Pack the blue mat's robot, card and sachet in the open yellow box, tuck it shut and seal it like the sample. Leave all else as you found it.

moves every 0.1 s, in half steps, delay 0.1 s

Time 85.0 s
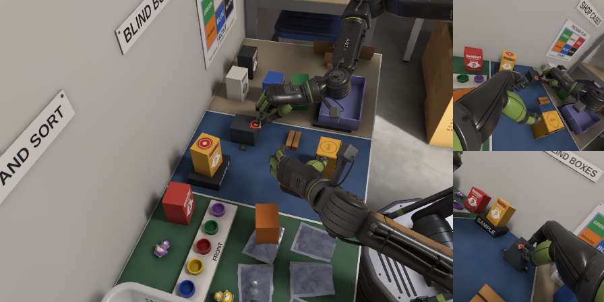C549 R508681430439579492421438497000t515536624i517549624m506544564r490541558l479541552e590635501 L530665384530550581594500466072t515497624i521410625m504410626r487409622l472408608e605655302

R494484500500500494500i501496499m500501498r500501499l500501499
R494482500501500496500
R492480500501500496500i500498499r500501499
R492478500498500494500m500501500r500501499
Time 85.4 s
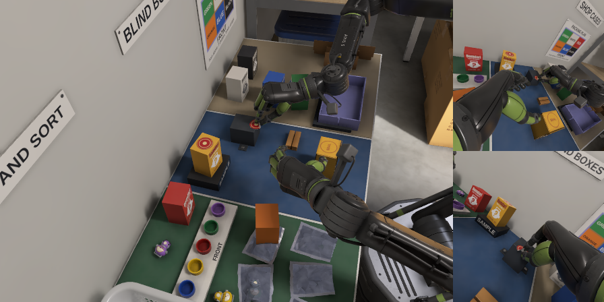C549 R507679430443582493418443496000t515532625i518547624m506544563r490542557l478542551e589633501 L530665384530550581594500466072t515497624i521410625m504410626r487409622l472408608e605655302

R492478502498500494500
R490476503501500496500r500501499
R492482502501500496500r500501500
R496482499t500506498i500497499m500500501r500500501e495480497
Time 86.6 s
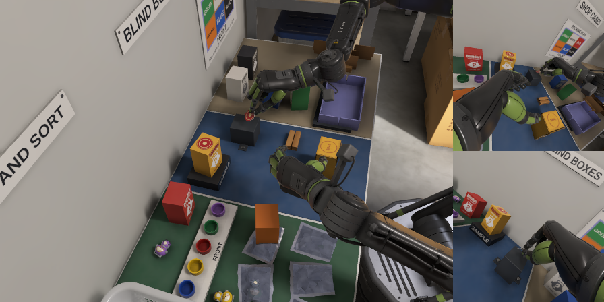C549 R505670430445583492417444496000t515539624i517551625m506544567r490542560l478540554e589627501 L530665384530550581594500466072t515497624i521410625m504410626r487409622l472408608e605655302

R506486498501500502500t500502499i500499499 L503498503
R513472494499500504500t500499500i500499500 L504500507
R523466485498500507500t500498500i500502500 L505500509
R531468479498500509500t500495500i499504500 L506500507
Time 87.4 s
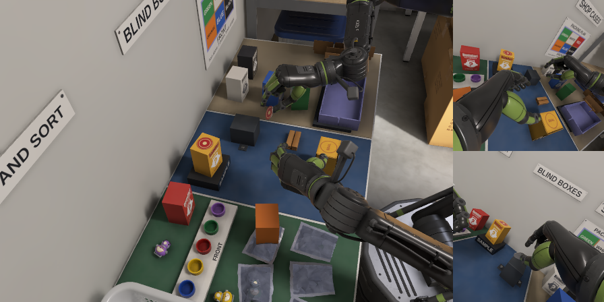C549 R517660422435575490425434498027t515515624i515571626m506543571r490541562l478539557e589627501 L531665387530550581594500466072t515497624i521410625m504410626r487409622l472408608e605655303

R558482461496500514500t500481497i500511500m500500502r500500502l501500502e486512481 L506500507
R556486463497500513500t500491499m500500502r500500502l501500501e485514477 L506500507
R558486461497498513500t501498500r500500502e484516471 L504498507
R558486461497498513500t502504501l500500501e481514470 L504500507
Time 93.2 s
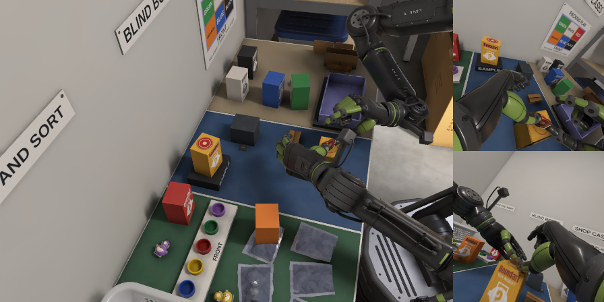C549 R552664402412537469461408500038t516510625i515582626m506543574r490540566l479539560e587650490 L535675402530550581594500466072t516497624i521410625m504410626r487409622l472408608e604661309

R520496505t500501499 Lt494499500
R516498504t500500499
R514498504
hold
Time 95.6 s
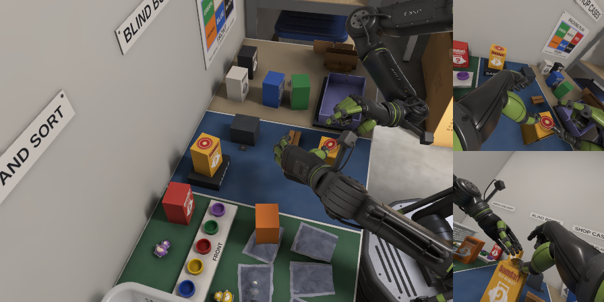C549 R551664401412537469461408500037t516510624i515581626m506543574r490540566l479539560e587650489 L533669395530550581594500465072t515497624i521410625m504410626r487409622l472408608e604657306

R496498501 L512502528
R496498501t500500501 L515504537
R496498501 L517506537
Rt499500501 L510512522
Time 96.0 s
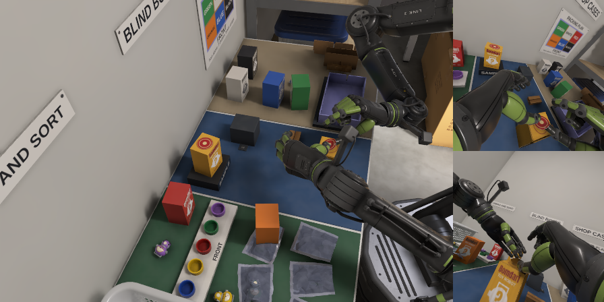C549 R550665401412537469461408500038t516510624i515582626m506543574r490540566l479539560e587650489 L536670401531550581594500465072t515497624i521410625m504410626r487409622l472408608e603659308

R500498500 L504514507
R500498500t499500500 L502512499
R498498501 L502510499
L502508499
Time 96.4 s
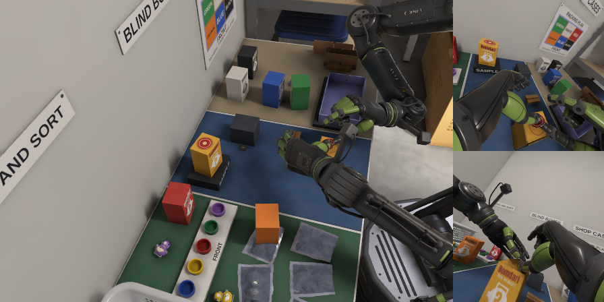C549 R549665402412537469461408500037t515510625i515582626m506543574r490540566l479539560e587650489 L536673403531550581594500465072t515497624i521410625m504410626r487409622l472408608e604660309

R500496500t500500499 L502508499
L502508499
L502508501
Rt500502500 L502506501t496500500
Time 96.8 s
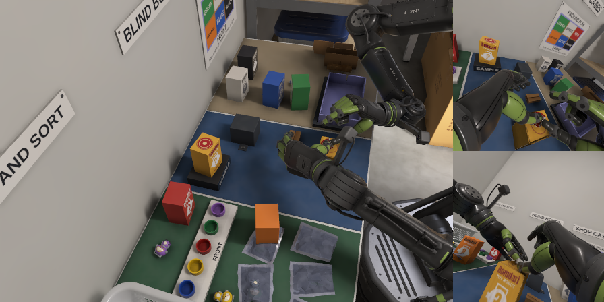C549 R549664402412537469461408500039t515509624i515582626m506543574r490540566l479539560e587649489 L536674403531550581594500465072t518496624i521410625m504410626r487409622l472408608e604661309

Lt495501500
Lt494501500
Lt493501500
Rt500503500 Lt493502500
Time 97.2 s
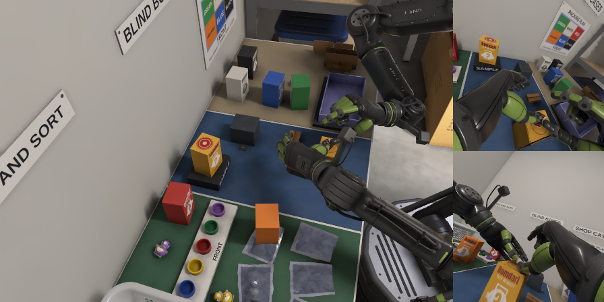C549 R549664402412537469461408500039t515509624i515582626m506543574r490540566l479539560e587649490 L536675403531550581594500465071t518495625i521410625m504410626r487409622l472408608e604661309

L504502501501502502500t492502500
hold
Lt492503499
R502498499 Lt491503499
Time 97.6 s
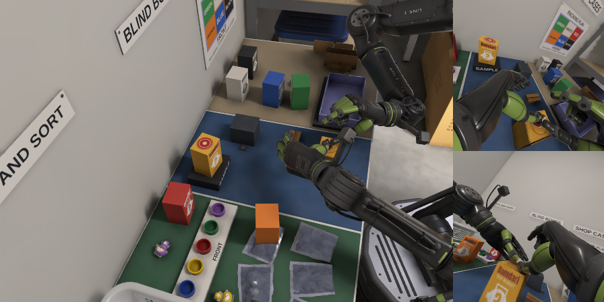C549 R549664402412537469461408500038t516509624i515582626m506543574r490540566l479539560e587649490 L536674403531549581593500464070t518495625i521410625m504410626r487409622l472408608e604661309

R506498500t501503501 Lt491504498
R510498499 L504502499t491504498
R513498501t500503500 Lt491504498
R515498500 Lt492503499
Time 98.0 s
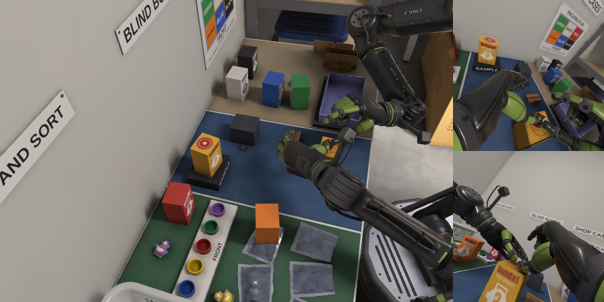C549 R550664402412537469461408500036t517511625i515581626m506543574r490540566l479539560e587650489 L536674403531549581593500464073t515497624i521410625m504410626r487409622l472408608e604661309

R515498500
R513498501t499500500 Lt492501500
Rt499499500
hold
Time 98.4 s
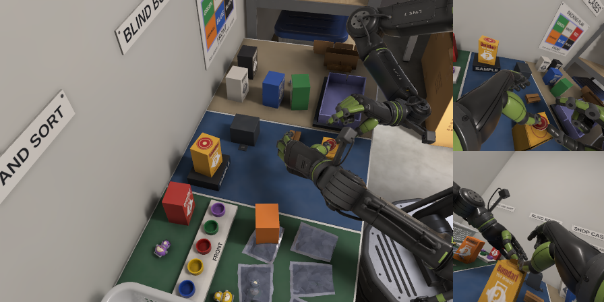C549 R553664402412537469461408500035t516512624i515581626m506543574r490540566l479539560e587651490 L536674403531549581593500464073t515498624i521410625m504410626r487409622l472408608e604661309

hold
Lt493501499
hold
hold
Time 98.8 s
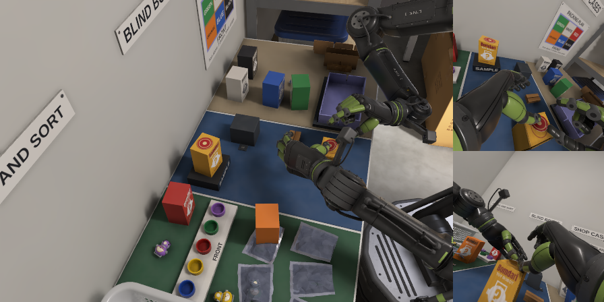C549 R553664402412537469461408500036t515512624i515582626m506543574r490540566l479539560e587651490 L536674403531549581593500464073t515497625i521410625m504410626r487409622l472408608e604661309

L502498499
L502494499t493500499
L504490499
L503486497t496500499
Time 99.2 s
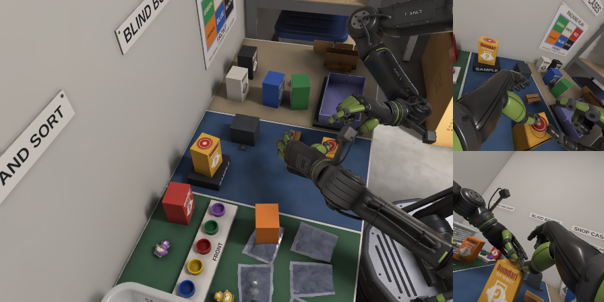C549 R552664402412537469461408500036t515512624i515582626m506543574r490540566l479539560e587651490 L536673403531550581593500464073t512498624i521410625m504410626r487409622l472408608e604660309

R504498499 L503486495
R508498498 L504486493t503500501
R508498498 L504488493t505499501
R508498498e495496497 L502490493t505499501
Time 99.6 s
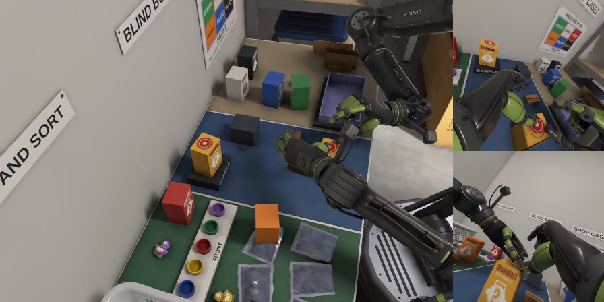C549 R553664402412537469461408500036t515512624i515581626m506543574r490540566l479539560e588651489 L536671402531550581593500464073t510498624i521410625m504410626r487409622l472408608e604659308

Lt503499500
Lt502500500
hold
hold
R505492505t500493500i500508500 L505502496
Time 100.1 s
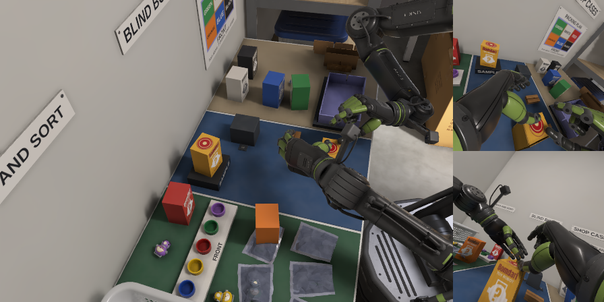C549 R554664402412537469461408500036t515512624i515582626m506543574r490540566l479539560e587651489 L536670401531550581593500464072t515497624i521410625m504410626r487409622l472408608e604659308

R511482509 L510506493
R516466514t500494500 L510508493
R521450515 L509508493
R519440515e497468518 L505512495
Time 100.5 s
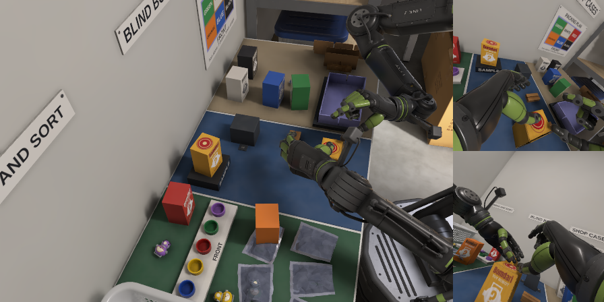C549 R556661403412537469461408500046t515505625i515589626m506543574r490540566l479539560e588649491 L538672400531550581593500464072t515497624i521410625m504410626r487409622l472408608e605660306

R516438512e494466514 L501516498
R511450509e497476511 L502512499
R508468506e498484507 L502502501
R505484503 L505490503
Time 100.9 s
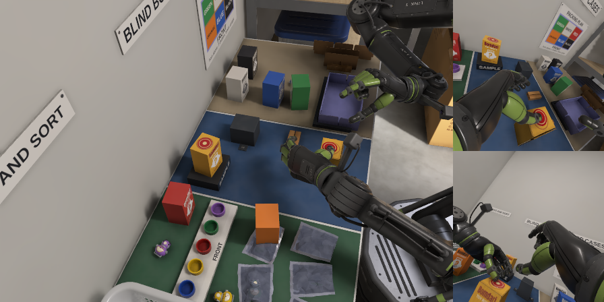C549 R559648407413537469461408499047t515504624i515589626m506543574r490540566l479539560e587643494 L538675399531550581593500464072t517497624i521410625m504410626r487409622l472408608e606662306

L507482504t497500500
R502498499 L516484506e499490490
L523496508t499500500
L517508508t501500500
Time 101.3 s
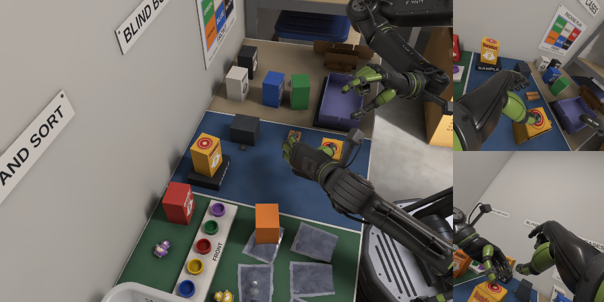C549 R559647407412537469461408500047t515504625i515589626m506543574r490540566l479539560e587642494 L540672401531550581593500464072t514497624i521410625m504410626r487409622l472408608e606660305

L507514502t501500500
L502510499
hold
L502490501t498499500
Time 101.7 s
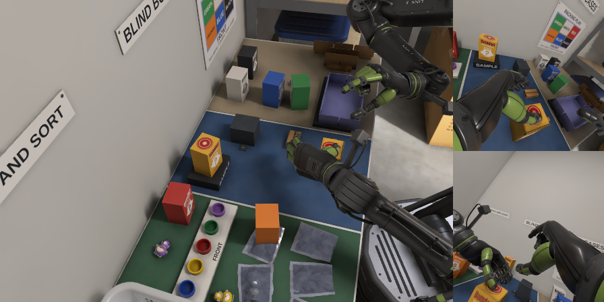C549 R559647407412537469461408500047t515504625i515589626m506543574r490540566l479539560e587642494 L541675401531550581593500464073t517498624i521410625m504410626r487409622l472408608e607661305

L500480506t497499500
L494484516
L490496524
L492508517
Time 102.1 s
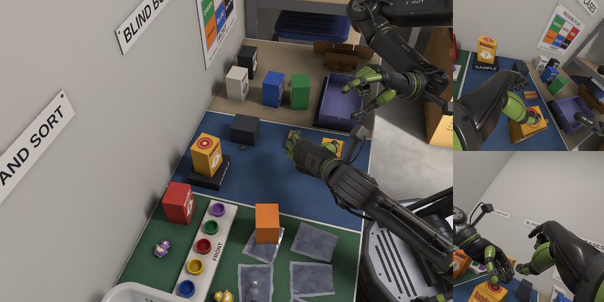C549 R559647407412537469461408500047t515504625i515589626m506543574r490540566l479539560e587642494 L540673403531550581593500464072t515497624i521410625m504410626r487409622l472408608e605660307

L499514504
L502510499t501500500
L504502499t499500500
L504490499
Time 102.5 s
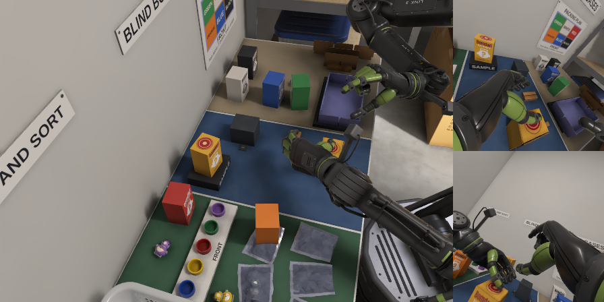C549 R559647407412537469461408500047t515504625i515589626m506543574r490540566l479539560e587642494 L539675405531550581593500464072t517497624i521410625m504410626r487409622l472408608e605661308

L501482498
L497484490
L497496482
L498508486
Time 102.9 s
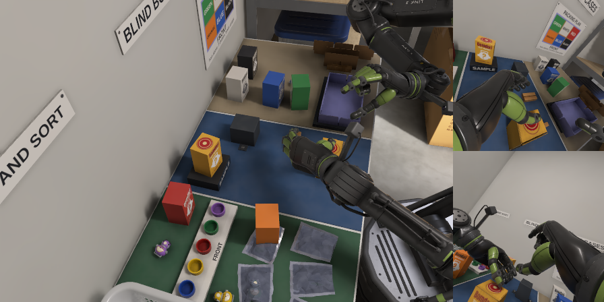C549 R559647407412537469461408500047t515504625i515589626m506543574r490540566l479539560e587642494 L539673403531550581593500464072t515497624i521410625m504410626r487409622l472408608e605661307

L501514496
L502510499
hold
hold
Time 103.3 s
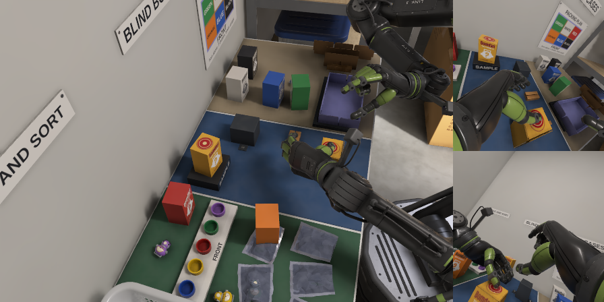C549 R559647407412537469461408500047t515504625i515589626m506543574r490540566l479539560e587642494 L539675402531550581593500464072t517497624i521410625m504410626r487409622l472408608e606662307

hold
L502496501t497500500
L502490501
L502480501t497500500
